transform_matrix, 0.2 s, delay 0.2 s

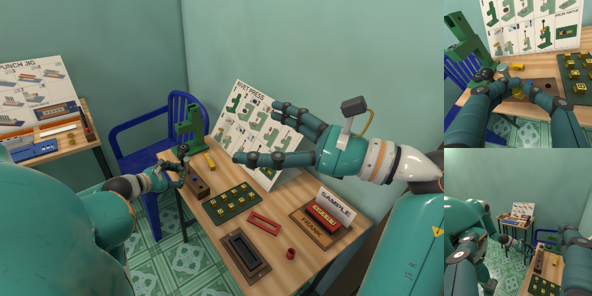R 400 -148 453, -22 97 -7, 97 23 3, 126, tips 0 -75 146, 12 74 147, -12 74 147. L 434 180 102, 90 9 -42, -4 -95 -30, 6, tips 0 14 143, 12 -3 142, -12 -15 147. Base. Camera 130 -312 670, 56 54 -63, 70 -72 0
right matrix: -0.047 0.974 -0.224 0.400 0.059 0.226 0.972 -0.148 0.997 0.032 -0.068 0.453; gripper: 0.126; thumb: 0.000 -0.075 0.146; index: 0.012 0.074 0.147; middle: -0.012 0.074 0.147
left matrix: 0.432 -0.044 0.901 0.434 -0.285 -0.954 0.090 0.180 0.856 -0.295 -0.425 0.102; gripper: 0.006; thumb: 0.000 0.014 0.143; index: 0.012 -0.003 0.142; middle: -0.012 -0.015 0.147
base: 0.000 0.000 0.000

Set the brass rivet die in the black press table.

right matrix: -0.047 0.974 -0.224 0.400 0.060 0.226 0.972 -0.148 0.997 0.033 -0.069 0.453
left matrix: 0.388 -0.177 0.904 0.432 -0.350 -0.936 -0.033 0.272 0.852 -0.304 -0.425 0.093; gripper: 0.000; thumb: 0.000 0.004 0.140; middle: -0.012 0.000 0.141
